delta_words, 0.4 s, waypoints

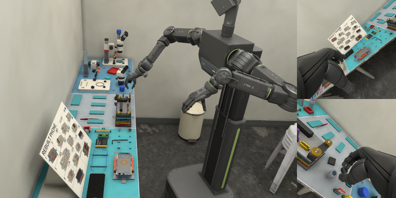R -66 881 1740, -6 100 0, -99 -5 -10, 19, tips 13 24 105, 20 55 105, 6 55 106, -8 33 56, -18 33 50. L 255 629 1065, 0 100 0, 100 0 9, 81, tips 13 10 103, 18 -89 104, 3 -90 105, -11 -90 102, -24 -88 86. Base. Camera 1016, 4 48 87, 100 -7 0

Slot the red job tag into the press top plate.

R right 2 down 48 away 68 ccw 1 tipright 1 open 1t500500500i500500500m500500500r500500500l500500500 L right 0 tipaway 0 B500500500
